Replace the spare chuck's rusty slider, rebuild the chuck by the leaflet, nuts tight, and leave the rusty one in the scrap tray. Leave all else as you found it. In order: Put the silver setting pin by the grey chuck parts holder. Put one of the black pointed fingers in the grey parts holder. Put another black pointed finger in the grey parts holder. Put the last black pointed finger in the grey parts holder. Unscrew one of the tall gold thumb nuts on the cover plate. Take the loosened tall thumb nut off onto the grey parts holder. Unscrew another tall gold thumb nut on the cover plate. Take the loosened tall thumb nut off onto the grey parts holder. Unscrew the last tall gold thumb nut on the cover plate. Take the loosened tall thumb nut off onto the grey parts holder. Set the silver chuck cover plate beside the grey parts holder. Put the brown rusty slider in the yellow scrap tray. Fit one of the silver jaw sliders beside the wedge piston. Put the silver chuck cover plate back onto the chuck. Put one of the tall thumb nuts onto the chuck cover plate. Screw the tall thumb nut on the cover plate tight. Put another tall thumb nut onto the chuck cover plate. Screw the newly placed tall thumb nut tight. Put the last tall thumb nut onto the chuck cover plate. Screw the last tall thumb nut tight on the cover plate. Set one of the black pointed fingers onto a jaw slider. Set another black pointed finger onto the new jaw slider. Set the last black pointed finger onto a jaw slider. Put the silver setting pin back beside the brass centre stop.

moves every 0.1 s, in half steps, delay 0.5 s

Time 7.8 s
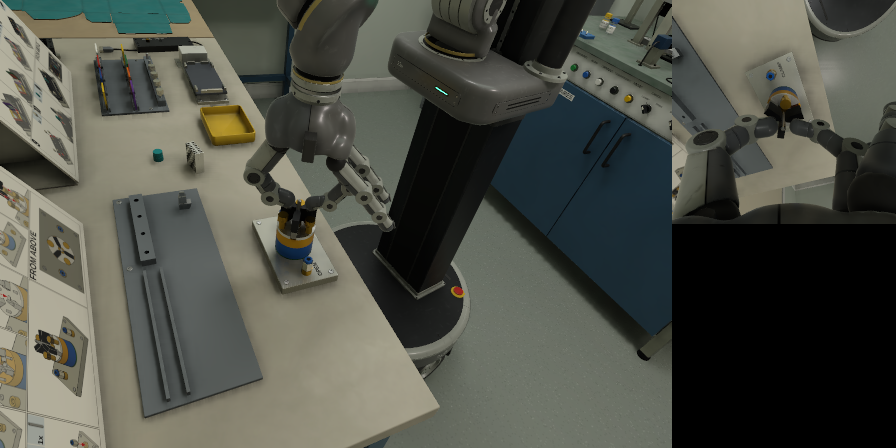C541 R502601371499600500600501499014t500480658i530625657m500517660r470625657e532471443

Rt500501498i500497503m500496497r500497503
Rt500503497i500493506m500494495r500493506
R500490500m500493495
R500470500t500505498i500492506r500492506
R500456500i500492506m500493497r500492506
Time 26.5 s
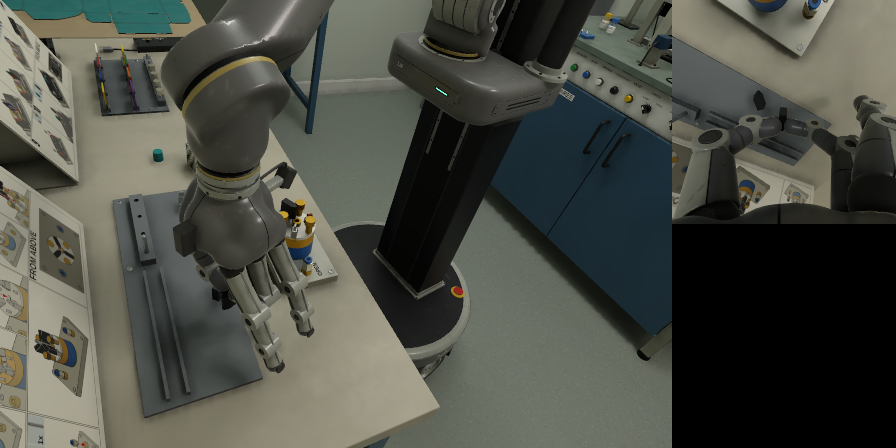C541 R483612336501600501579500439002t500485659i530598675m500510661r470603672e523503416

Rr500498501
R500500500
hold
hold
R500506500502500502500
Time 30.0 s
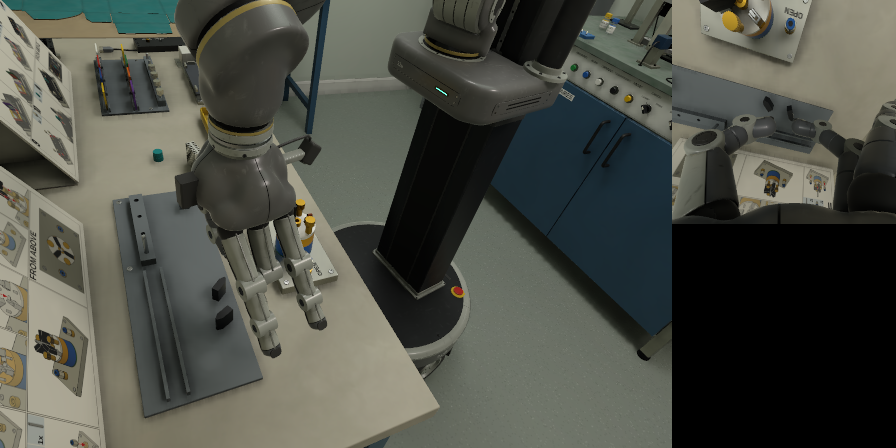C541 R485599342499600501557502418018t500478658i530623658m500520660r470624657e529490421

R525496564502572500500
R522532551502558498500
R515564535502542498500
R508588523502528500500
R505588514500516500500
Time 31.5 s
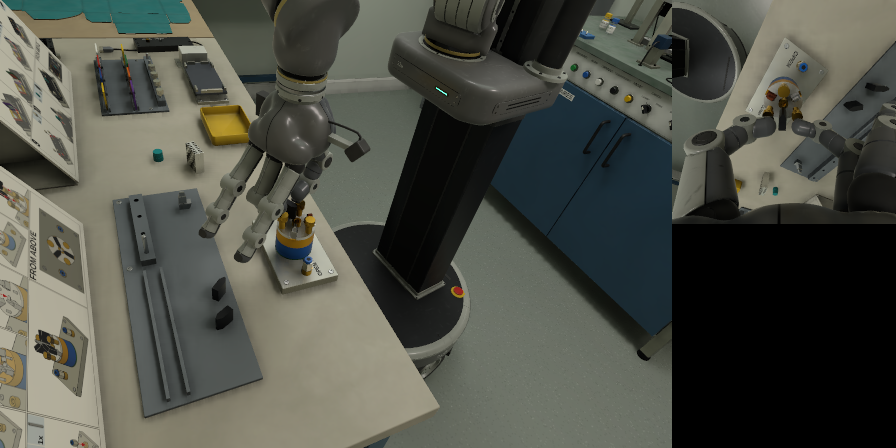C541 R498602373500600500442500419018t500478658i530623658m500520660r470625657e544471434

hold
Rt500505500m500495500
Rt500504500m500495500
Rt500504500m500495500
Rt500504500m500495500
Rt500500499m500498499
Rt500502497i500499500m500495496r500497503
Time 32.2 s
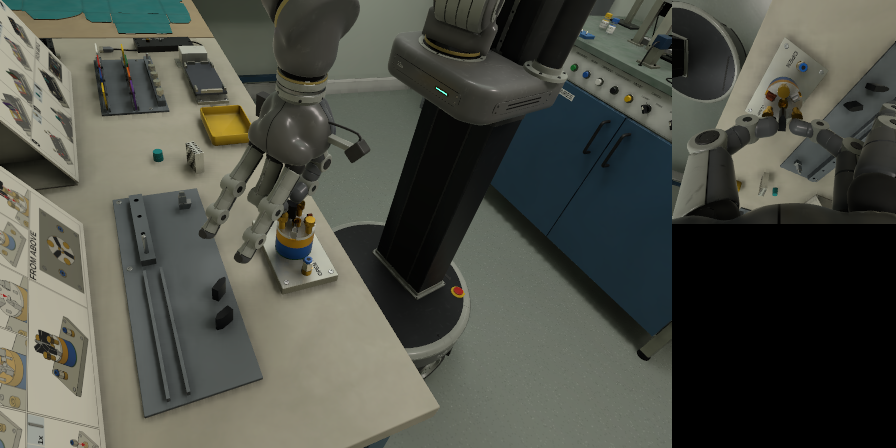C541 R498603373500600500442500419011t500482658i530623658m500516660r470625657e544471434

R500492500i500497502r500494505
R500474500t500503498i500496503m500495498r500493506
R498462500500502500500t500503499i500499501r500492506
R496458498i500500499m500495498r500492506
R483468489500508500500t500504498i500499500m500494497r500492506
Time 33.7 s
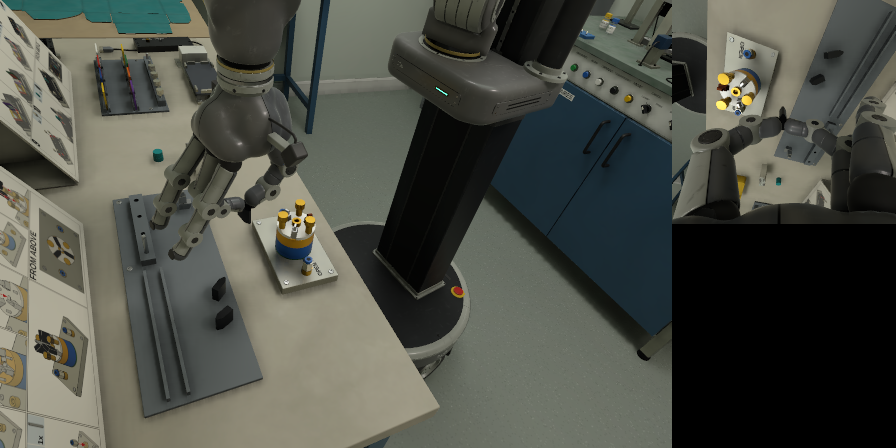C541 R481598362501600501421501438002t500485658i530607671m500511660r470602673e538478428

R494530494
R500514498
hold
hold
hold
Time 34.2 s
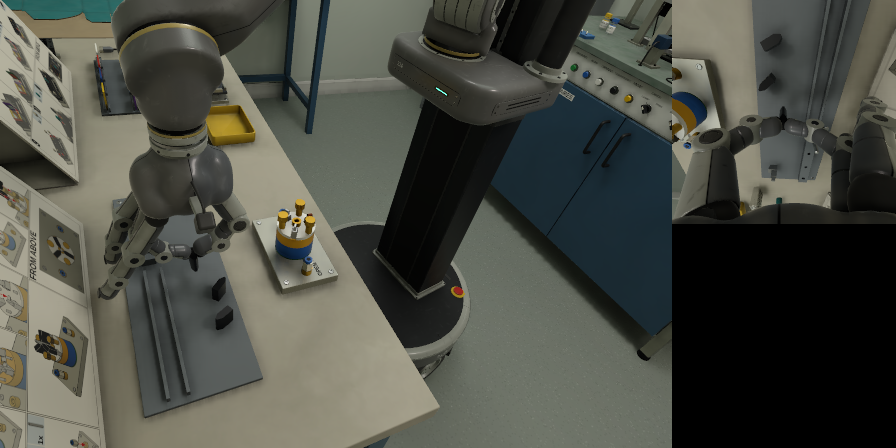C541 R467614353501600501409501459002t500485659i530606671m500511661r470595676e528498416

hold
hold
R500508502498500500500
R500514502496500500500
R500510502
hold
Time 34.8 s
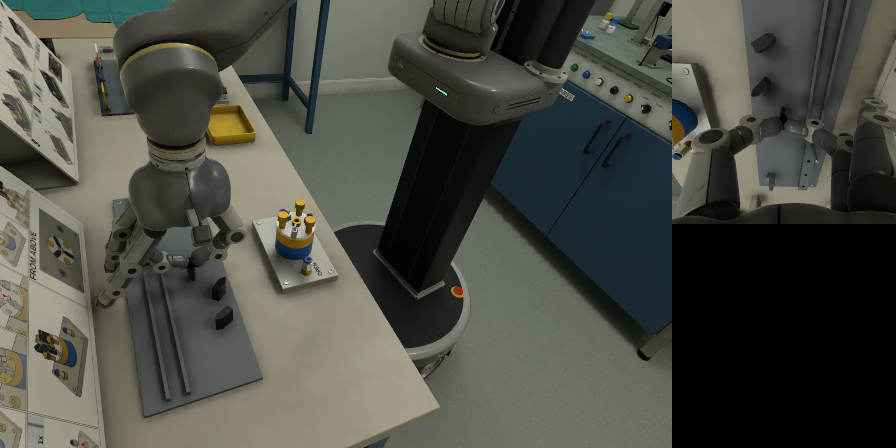C541 R467616352500600500409500459002t500485659i530607671m500511661r470594676e527500415

hold
hold
hold
Rt500503498i500501500m500495497
Rt500499500m500499500
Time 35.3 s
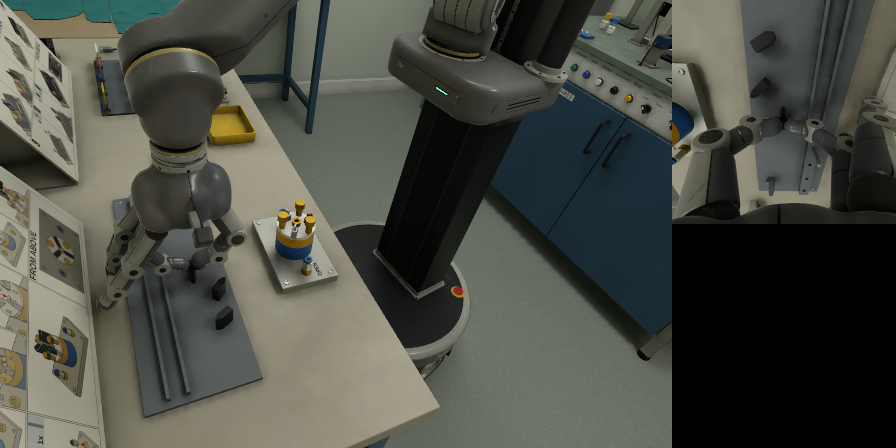C541 R467618352500600498409499459002t500485658i530607671m500511660r470595676e526500415

Rt500498500m500502500
Rt500497500i500500501m500503500
Rt500496500i500500501m500505500
Rt500495500i500504497m500507500r500509496
Rt500497500i500507495m500505500r500516492
Ri500511492r500517491
Ri500511491r500516489
Ri500510492r500515489
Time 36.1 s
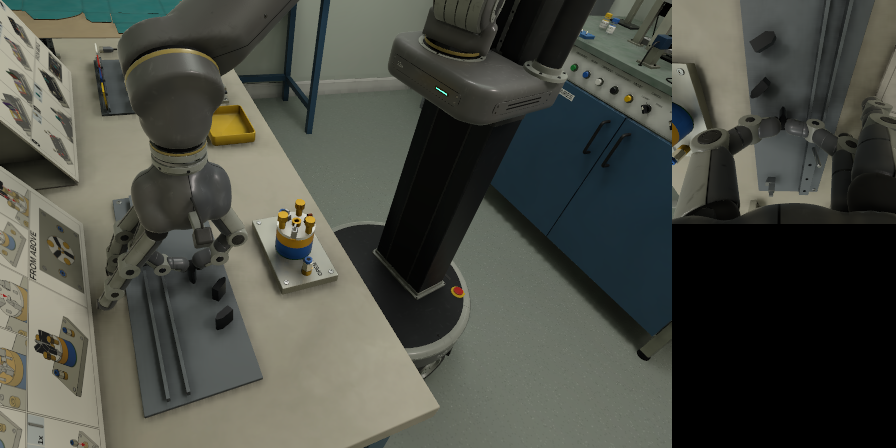C541 R467618352500600498409499459005t500484658i530608670m500512660r470595676e526500415

Ri500508493r500512491
hold
R500488500
R500468500r500501499
R506442502500504500500i500501499
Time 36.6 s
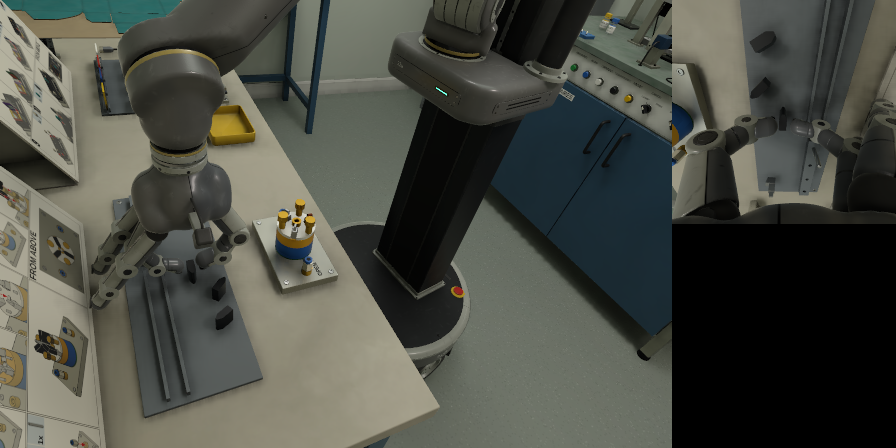C541 R467618352500600498409499459015t500480658i530616664m500518660r470612667e526500415

R515418507500512500500
R529406512500522500500
R541406517502534498500
R552414522502542498500r500502498
R562422526502550500500
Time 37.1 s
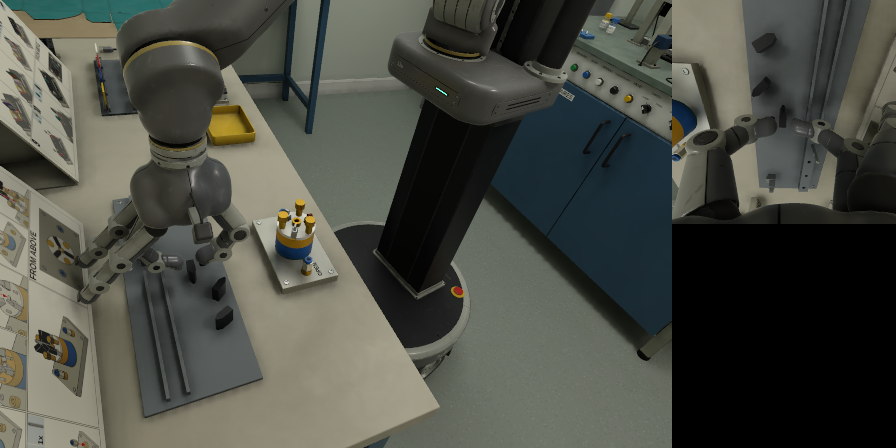C541 R467615352500600498409499459015t500479658i530624658m500518660r470624657e527498416

R574434529502560500500
R585448532504568498500
R587476534504568498500
R585508534502566498500
R572542531502558498500e548486502
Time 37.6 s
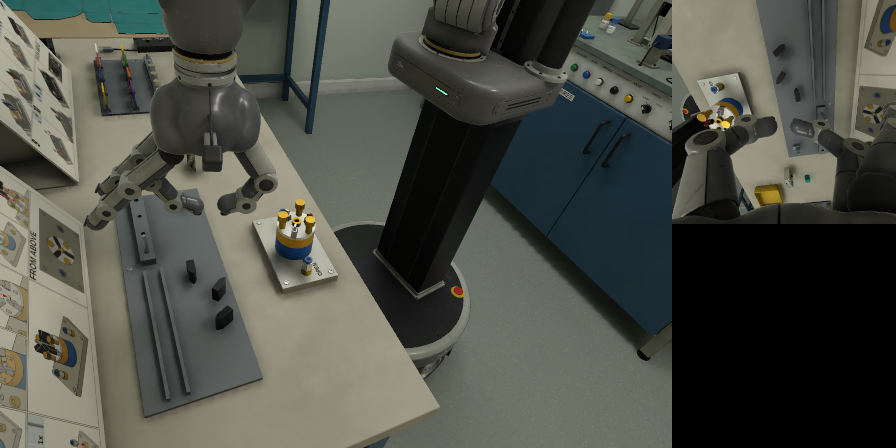C541 R476591356500600498401499484015t500479658i530624657m500518660r470623658e538482423

R554572522502544498500
R533586512502526498500
R514580505502512500500
R504560504
R502538502
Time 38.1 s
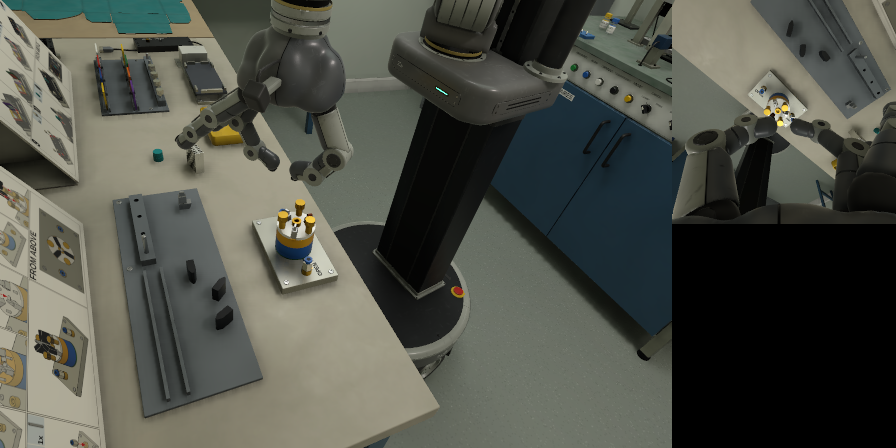C541 R498581364499600499410500544015t500479658i530624657m500518660r470623659e557468432

R500520502
hold
R500500500
hold
hold
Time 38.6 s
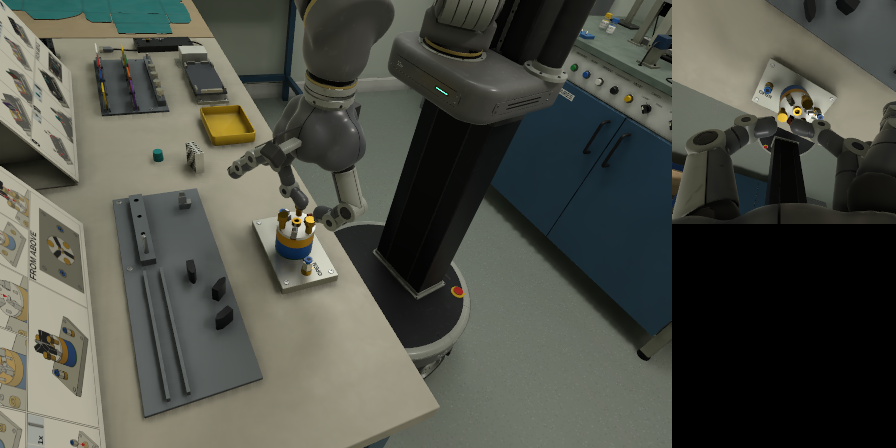C541 R506601368500600500423500564015t500479658i530624657m500518660r470623659e560472425

hold
Rt500506500m500495500r500502498
hold
Rm500495500
Rt500499499m500494500
Rt500501498m500497498
Rt500503497i500496504m500495496r500500499
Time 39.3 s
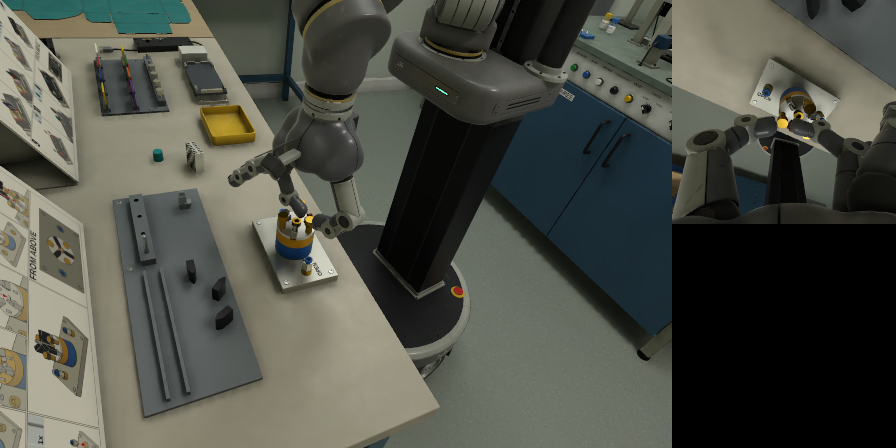C541 R506604368500600500423500564015t500479658i530624657m500518660r470623659e560473424

R500502500500496500500i500494505m500496497r500498501
R500500500500488500500t500505498i500493506m500496498r500498502
R500500500500462500500i500495504
R500500500500424500500i500494504r500502499
R500500500500402500500m500495498
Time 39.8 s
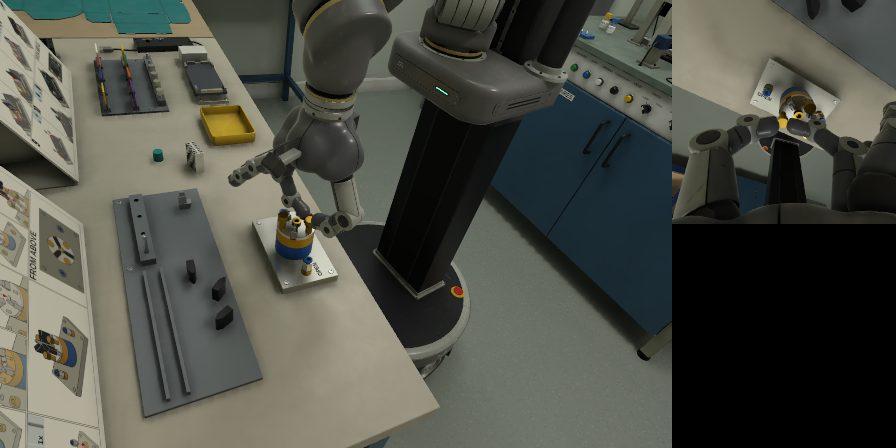C541 R506604368500600500423500564008t500481659i530624657m500513661r470622660e560473424

R500502500500396498500
R500502500500396498500i500498501r500499501
R500502500500396500500
R500502500500396500500
R500502500500396500500r500500499
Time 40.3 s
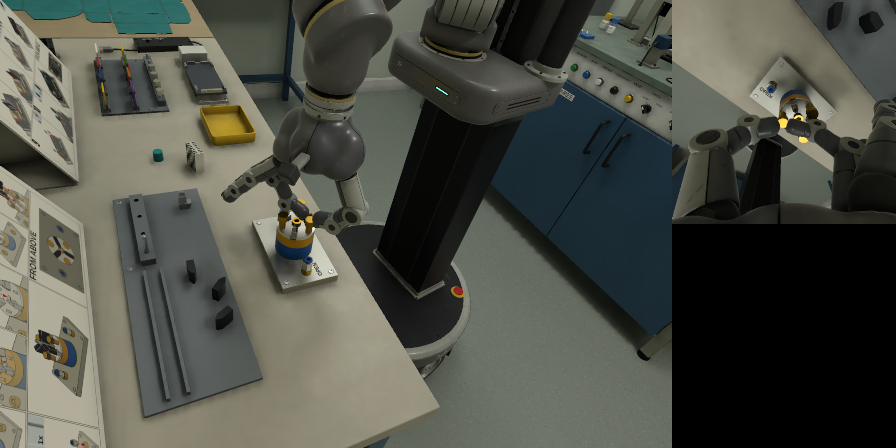C541 R507604368499600500407499536007t500483658i530617664m500513660r470618663e557472426

R500502500500396498500
R500502500500396498500
R500502500500396500500
R502502500500396500500
R502502500500396500500
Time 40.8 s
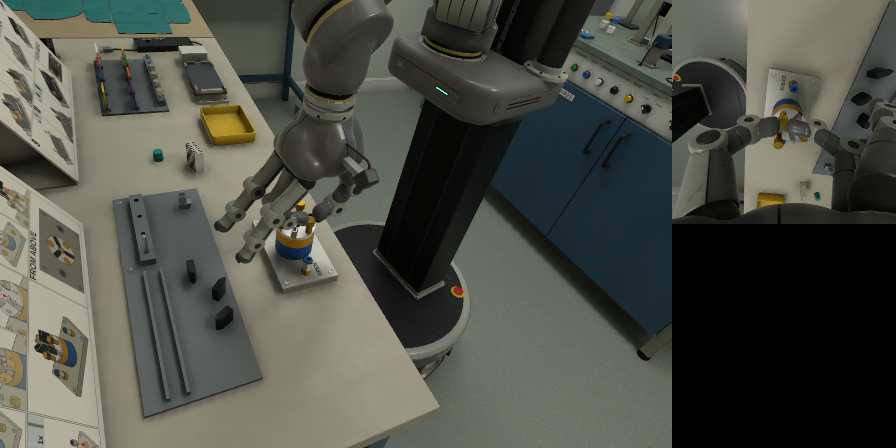C541 R507604367500600500420500439007t500483658i530612666m500513660r470617664e548471431

R500502500500396500500
R500502502500396498500
R500502502500396498500
R500502502500396500500
R500502500500396500500
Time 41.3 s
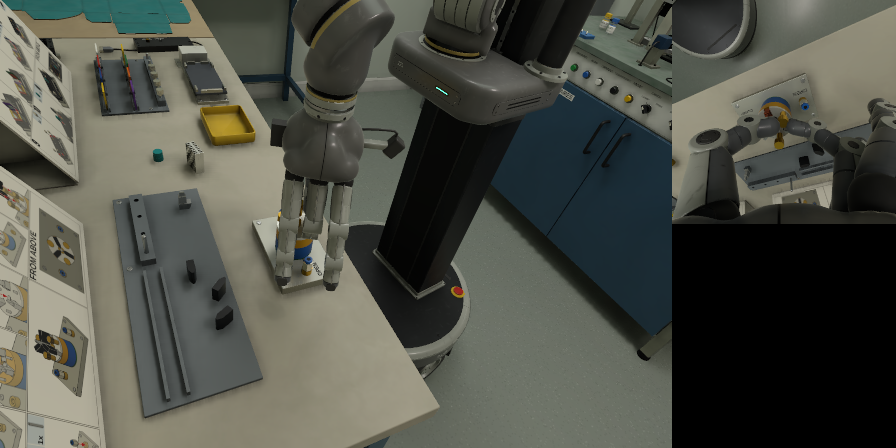C541 R507604367500600500510500401007t500483658i530612666m500513660r470612667e541471435

R500502500500396500500i500499501m500493497r500505496
R500502502500396500500i500497502r500504497e481508509
R500502500500396500500t500505497i500496503m500492496r500503498
R500502500500396500500i500495504m500491495r500502499
R500502500500420500500t500506497i500494504r500500499
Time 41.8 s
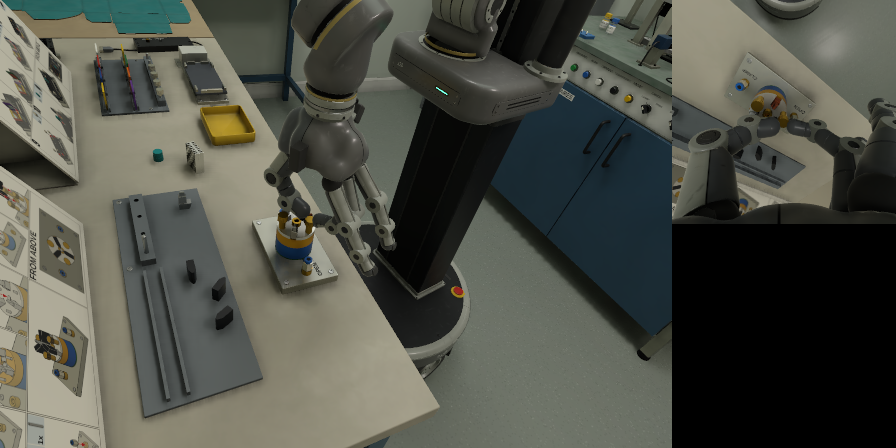C541 R507604367500600500590500457007t500483658i530612666m500514660r470612667e533472440

R500502500500462500500i500494504m500490495r500498501
Rt500507496i500495503m500489494r500496503
Ri500495503m500488494r500492505
hold
R500502500500508500500t500504498i500499500m500494497r500498501
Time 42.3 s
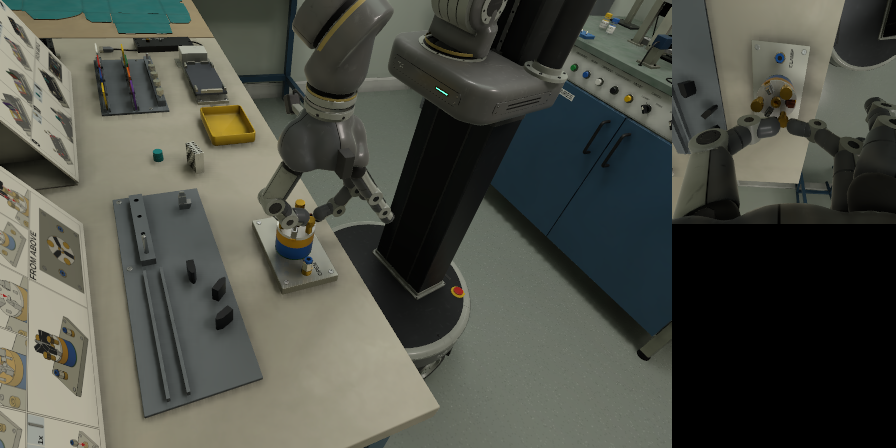C541 R507604368500600500584500554007t500483658i530609669m500514660r470614666e526475444

R500502500500516500500t500500501i500502499m500499500r500507496
R500502500500540500500t500498500m500501500
R500502500502576500500t500497500m500503500
R500502498502602500500
R500500498500608500500
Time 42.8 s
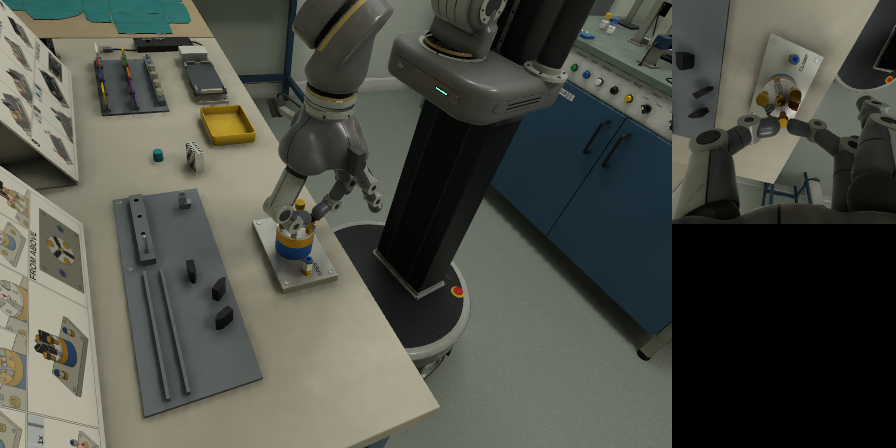C541 R507604368500600500574500568007t500483658i530601674m500514660r470606671e525475445

R500498500500608500500i500504497r500503498
R500500502500608500500i500505497m500501500
R500500498500606500500i500507496r500504497
R500500498500606500500i500511492r500506495
R498500500500606500500t500501500i500512491r500506495
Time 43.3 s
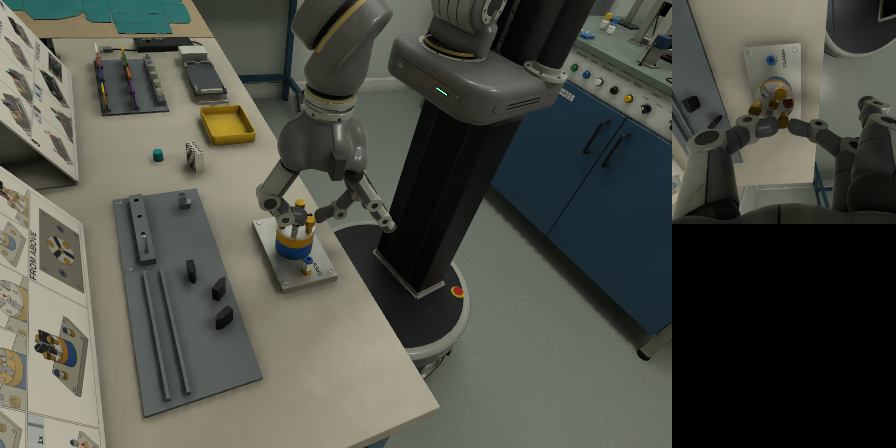C541 R507604367500600501598500520011t500481658i530603673m500516660r470612667e528474442

R498500502500606500500i500512491r500505496
R500500502500606500500r500505496
R500500500500606500500r500505496
R500500500500608500500i500501499r500504496
R500500500500608500500i500501499
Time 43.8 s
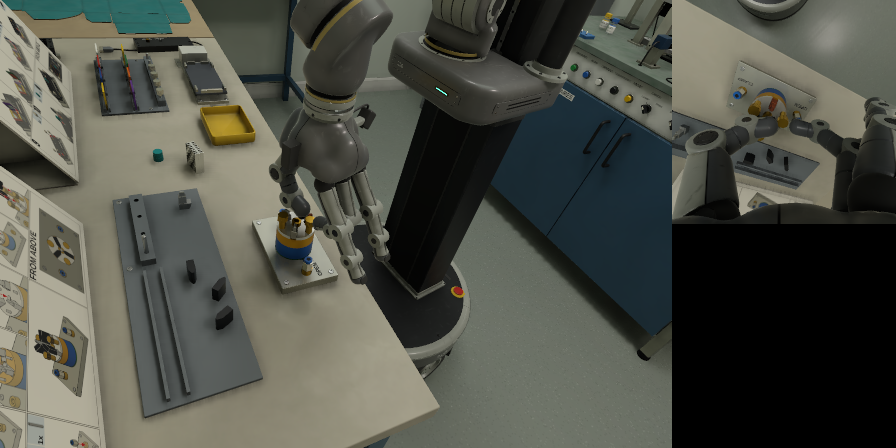C541 R507604367500600500566500425013t500480658i530611668m500517660r470617664e536472438

R500500502500606500500r500502498
R500500502500604500500i500503497
R500500500500606500500r500501499
R500500500500606500500
R500500502500606500500i500504496e537504479
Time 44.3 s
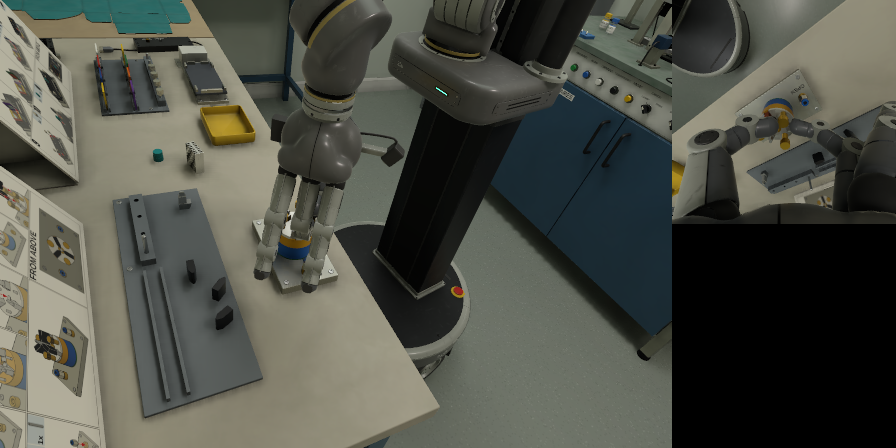C541 R507604367500600500468500405013t500481658i530623659m500517660r470622659e543471434

R500500502500606500500
R500500500500606500500
R500500500500606500500
R500500502502606500500
R502500502502606500500
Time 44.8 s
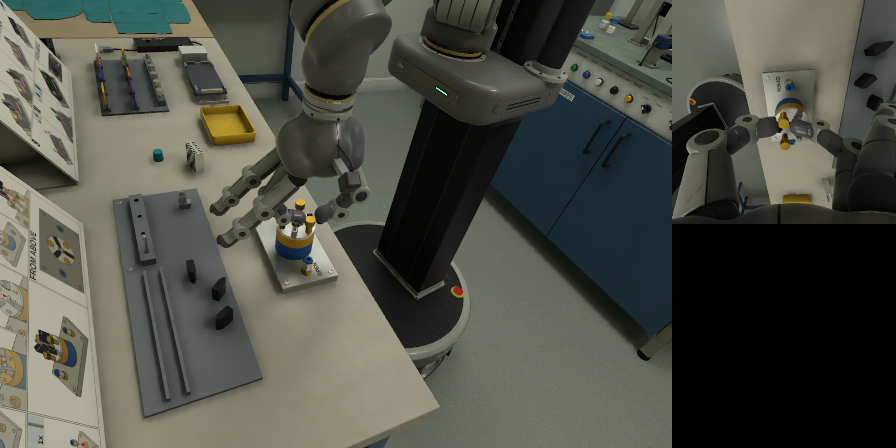C541 R507604367500600500402500479013t500481658i530622659m500517660r470624657e551472429

R502500500500606502500
R500500500500606502500
R500500500500606500500
R500502500500606500500
R500500500500580500500
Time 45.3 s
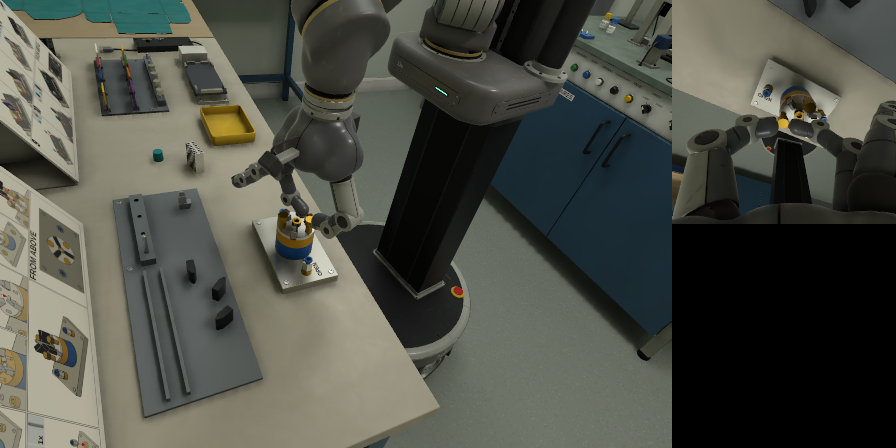C541 R507604368500600500433500574012t500481658i530622659m500517660r470625657e561474423

R502500500500536500500
hold
hold
R500500500500490500500t500504500i500503498m500496500
R500500500500476500500t500505500m500495500
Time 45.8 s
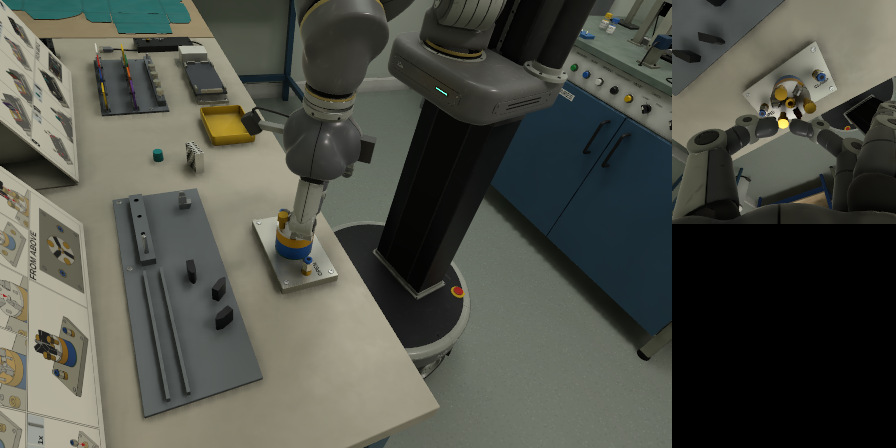C541 R507604368500600500530500595012t500481658i530622659m500517660r470625657e571478417

R498500502500442500500t500505500m500495500
R498500502500408500500t500500499m500499499
R498500502500394500500t500502498i500498501m500496498r500498502
R498502502500394500500i500493506m500495497r500494505
R500502500500394500500t500503498i500493506r500493506
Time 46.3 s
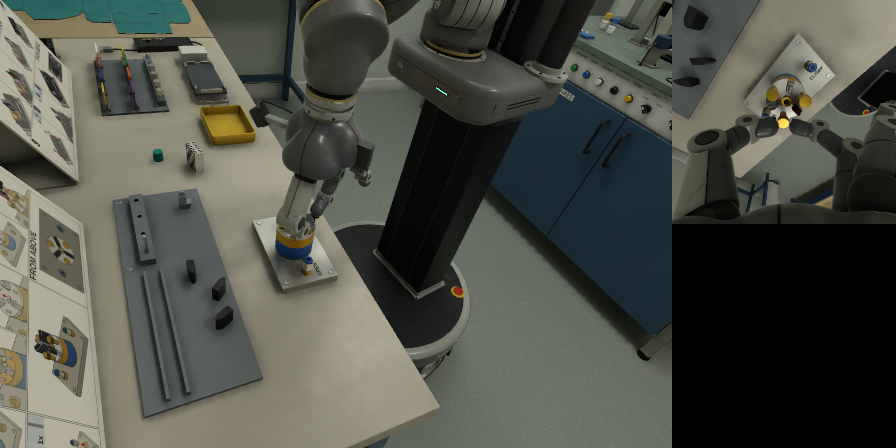C541 R507604368500600500543500590011t500482658i530623659m500516660r470625657e572479416

R500500500500394500500i500494505r500492506
R500500500500394500500i500492506r500492506
R500500500500394500500i500492506r500492506
R500500500500394498500i500493505r500494505
R500502500500394498500i500495503r500495503
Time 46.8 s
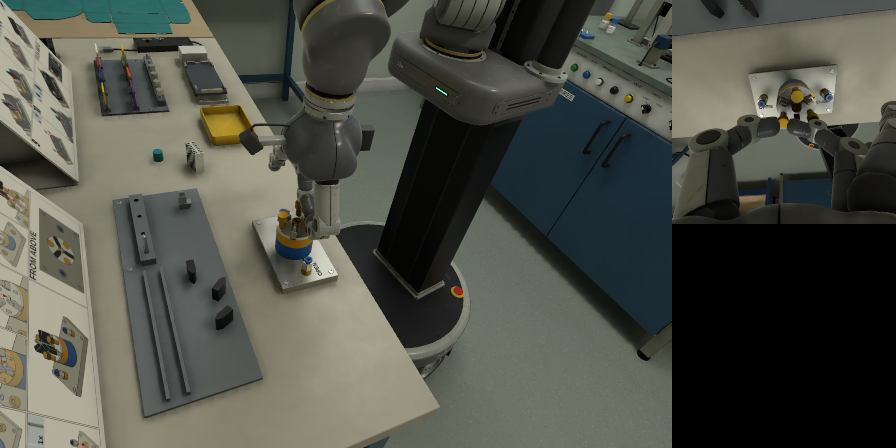C541 R507604368500600500463500593007t500483658i530622659m500514660r470623658e564475421

R500502500498394500500
R500500500498394500500t500503499i500497502m500495498r500498501
R500500500500394500500t500504498i500495503m500494497r500495503
R500502500500394500500i500493504m500493497r500493504
R500502500500394500500t500505498i500493504r500492504
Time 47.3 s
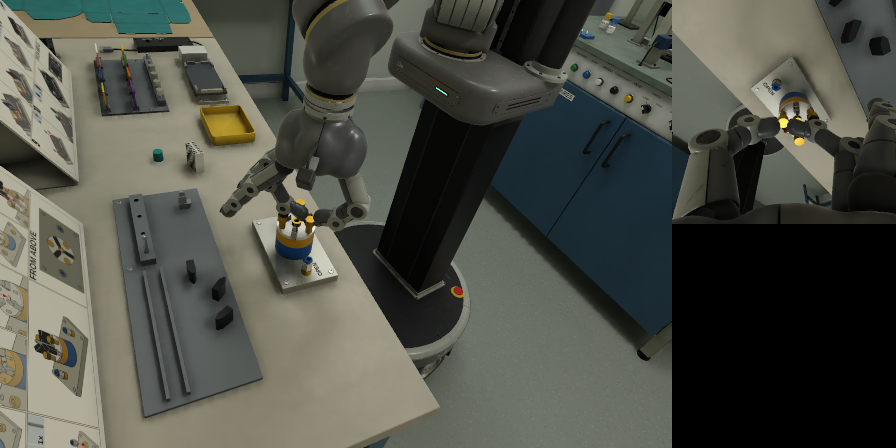C541 R507604368500600500401500515007t500483658i530611668m500514660r470611667e555472427

R500502500500392500500i500493503r500493504
R502502500502394500500i500494503r500494503
R502502500502394500500
R502502500500394498500
R502502500500394498500i500498501r500498501
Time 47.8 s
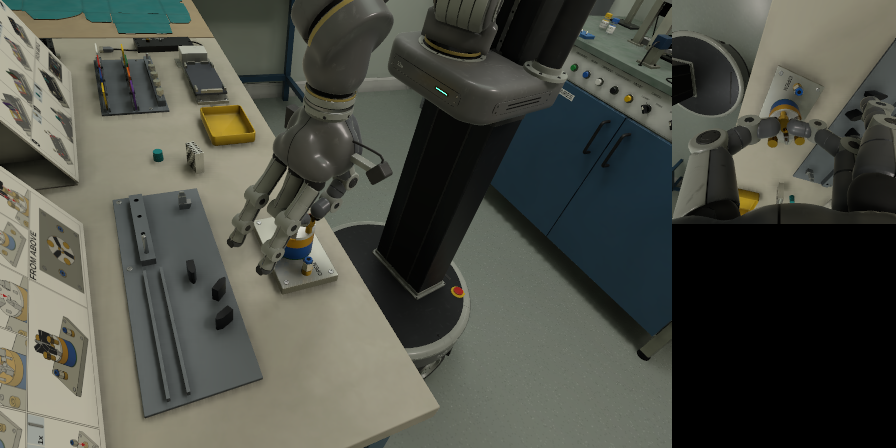C541 R507604367500600500437499422007t500483658i530604672m500514660r470605671e546471432

R502502500500394500500
R502502502500394500500
R502502502500394500500
R500502502500394500500
R500502502502392500500e477508510
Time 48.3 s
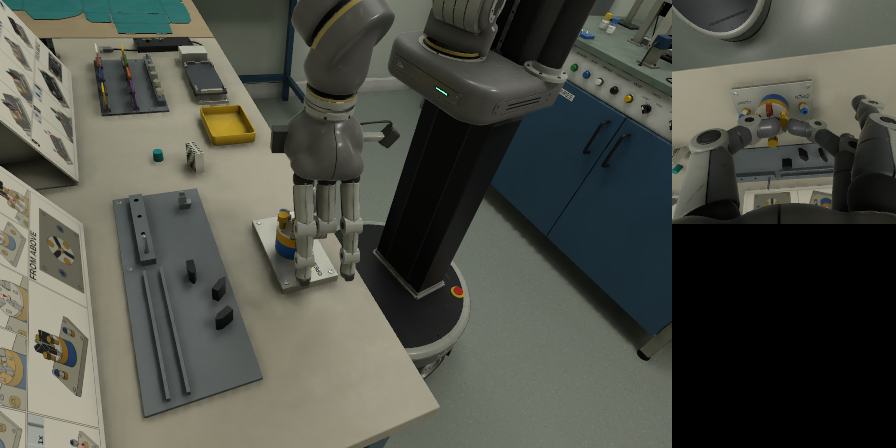C541 R507604367500600500536500407007t500483658i530596676m500514660r470597675e538472437

R500502502502394500500
R500502502500394498500
R500502502500400498500
R500502502500440500500
R500502502500482500500
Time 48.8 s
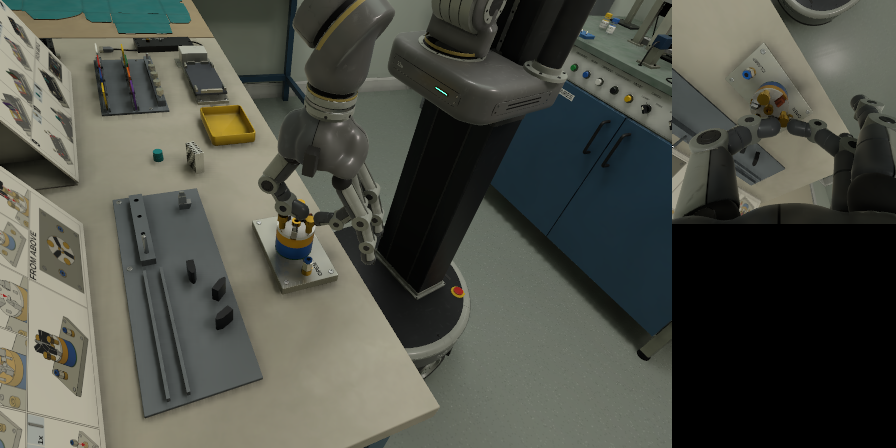C541 R507604367500600500599500484007t500483658i530595676m500514660r470595676e531473441

hold
hold
R500502502500510500500t500503498m500494497
R500502502500524500500t500501499m500498499
R500502500500560500500t500499500m500501500
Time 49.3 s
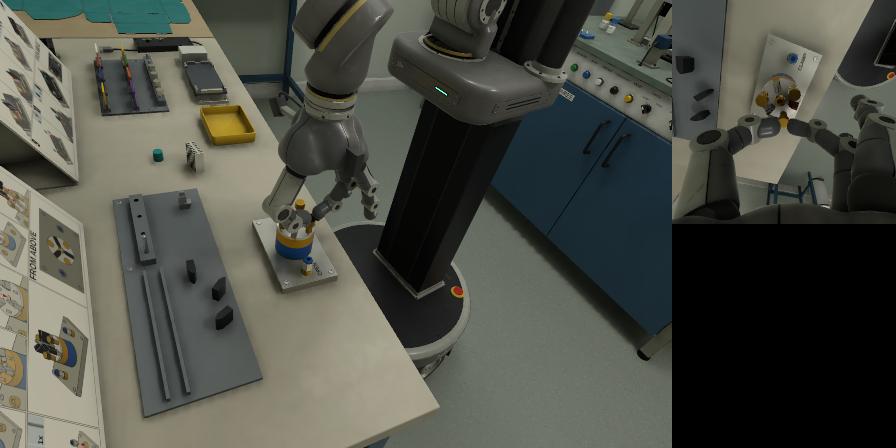C541 R507604367500600500575500567007t500483658i530595676m500514660r470595676e524475445

R500502500500592500500t500498500m500503500
R500502500500606500500t500497500
R500502500500608500500
R500500500500608500500
R500500500500606500500
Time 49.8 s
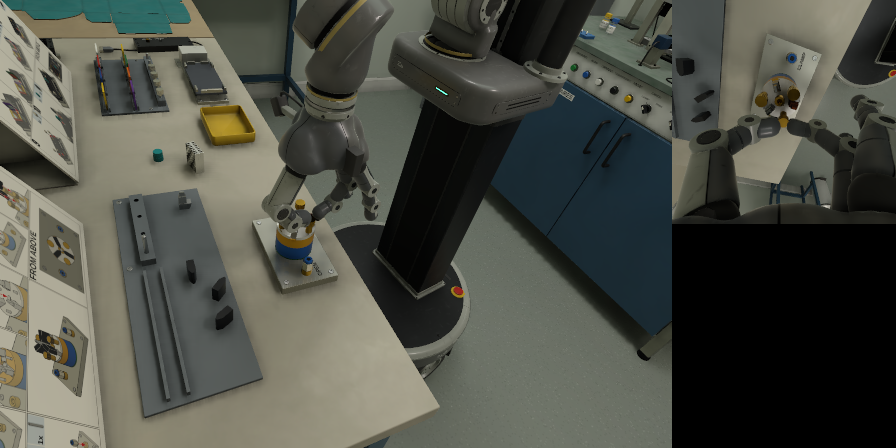C541 R507604368500600500579500561007t500483658i530595676m500514660r470595676e525475445

R498500498500606500500i500507497r500507497
R498498498500606500500i500517491r500517491
R500498500500606500500i500517490r500522486
R500500502500608500500i500516490r500519487
R500500502500606500500t500501500i500512491r500512491
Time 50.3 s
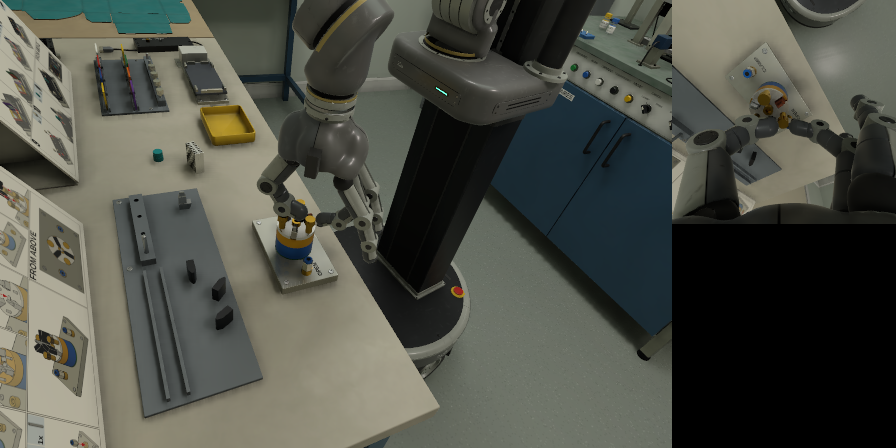C541 R507604367500600500595500468012t500481658i530595676m500516660r470595676e532473440

R498500500500606500500i500509493
R498500500500606500500i500507494r500504497
R500500500500606500500r500503497e533500482
R500500500500606500500i500503497
R500498500500606500500i500502498r500502498
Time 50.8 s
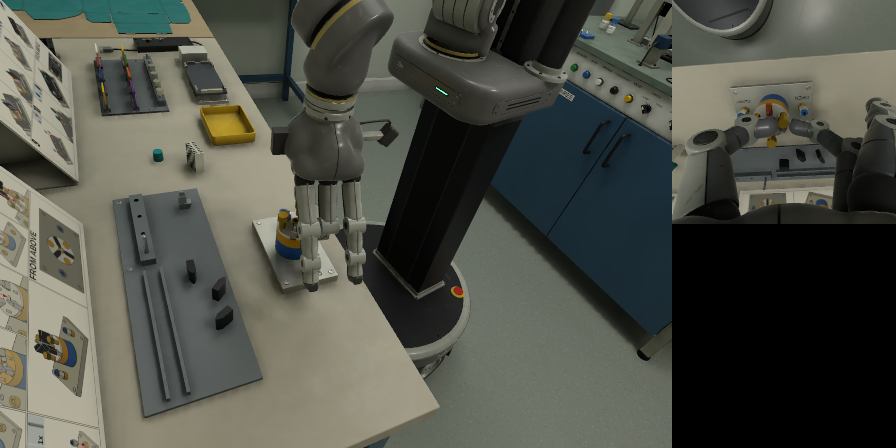C541 R507604367500600500520500402013t500480658i530613667m500517660r470616664e539472436

R500500502500606500500
R500500502500606500500
R500500502500606500500
R500500500500606500500
R500500502500606502500
